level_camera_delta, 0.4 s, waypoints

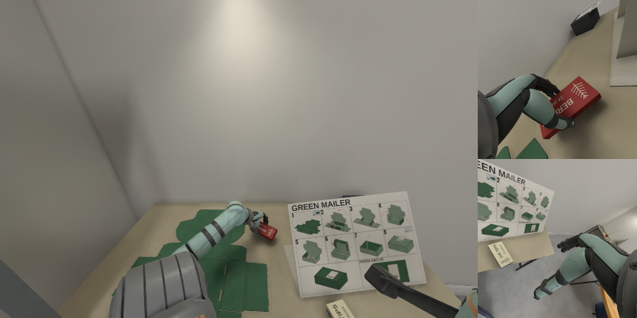R 236 303 82, 0 100 0, 88 0 48, 81, tips 13 -10 103, 18 89 104, 3 90 105. L 54 593 542, 21 98 0, -63 13 -77, 50, tips 13 -6 104, 18 -69 105, 3 -69 105. Base. Head 62 21. Camera 645, -4 40 91, 100 9 0

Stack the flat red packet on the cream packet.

R500500500 L500500450503535496486t499489500i500507499m500504499 B500500500
